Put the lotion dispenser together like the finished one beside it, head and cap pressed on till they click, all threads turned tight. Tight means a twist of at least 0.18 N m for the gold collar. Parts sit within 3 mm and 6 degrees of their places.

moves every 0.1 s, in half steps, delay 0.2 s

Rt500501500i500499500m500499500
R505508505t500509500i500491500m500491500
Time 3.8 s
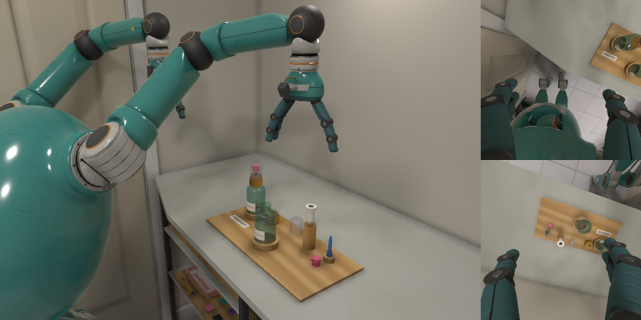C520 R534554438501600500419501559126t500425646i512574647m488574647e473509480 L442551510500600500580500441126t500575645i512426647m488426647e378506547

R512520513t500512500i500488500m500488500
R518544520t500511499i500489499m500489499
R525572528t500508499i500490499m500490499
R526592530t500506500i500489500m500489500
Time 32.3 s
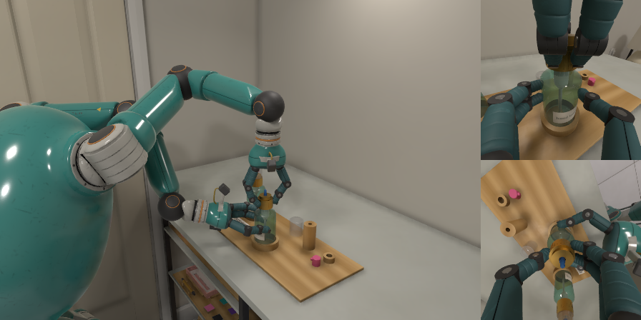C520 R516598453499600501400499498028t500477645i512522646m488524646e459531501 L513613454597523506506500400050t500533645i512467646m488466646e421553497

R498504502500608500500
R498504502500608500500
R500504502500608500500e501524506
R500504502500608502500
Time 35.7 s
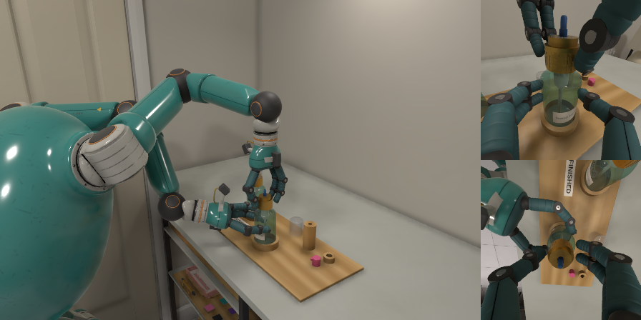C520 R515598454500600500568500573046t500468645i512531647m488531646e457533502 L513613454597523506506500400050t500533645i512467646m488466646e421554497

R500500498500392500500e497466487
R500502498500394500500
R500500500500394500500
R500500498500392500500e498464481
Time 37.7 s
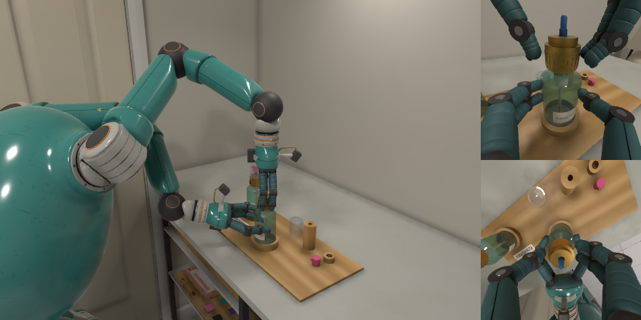C520 R516598454500600500515500401046t500468645i512531647m488531646e456515494 L513613454597523506506500400050t500533645i512467646m488466646e421554497

R500500500502464500500
R500500500500488500500
R500500500
hold
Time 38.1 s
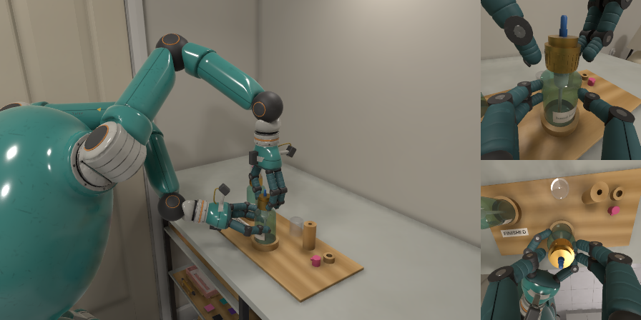C520 R516598454500600500553500415046t500468645i512531647m488531646e456510490 L513613454597523506506500400050t500533645i512467646m488466646e421554497

hold
R500500502t500504500i500496500m500496500
R502498502t500511500i500488500m500488500
R502500502t500511500i500488500
R500502500500504500500t500502500i500498500m500498500
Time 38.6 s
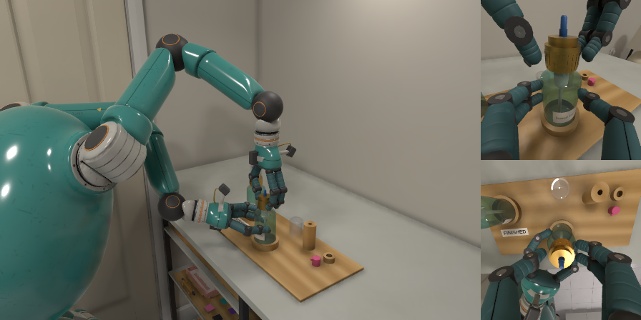C520 R516598455500600500553500415042t500470645i512529647m488529646e456510490 L513613454597523506506500400050t500533645i512467646m488466646e421554497

R500502500500526500500t500507498i500496498m500494498
R500502500500556500500t500515494i500490496m500488496
R502502500498582500500t500520492i500486495m500484494
R502502500498598500500t500518493
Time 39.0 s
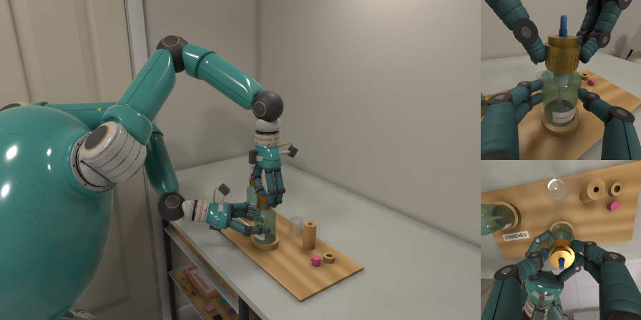C520 R516598455500600500540500408030t500476645i512522646m488524647e456511491 L513613454597523506506500400050t500533645i512467646m488466646e421554497

R500500500500606500500t500517494i500487496m500484495
R500500498500608498500t500513496i500490498m500487497
R500500498498608500500e503530515
R500500500498608500500i500490497
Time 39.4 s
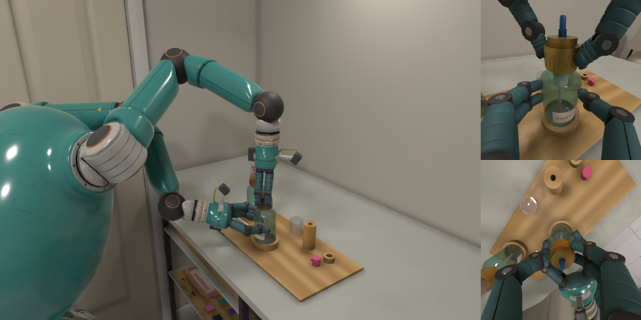C520 R516598454500600500478500402029t500477644i512522646m488524646e457519496 L513613454597523506506500400050t500533645i512467646m488466646e421553497

R500502500500606500500
R500502500500608500500
R498502500500608500500t500516495i500488496m500485495
R498502500498606500500t500518494i500486496m500483495e502530511
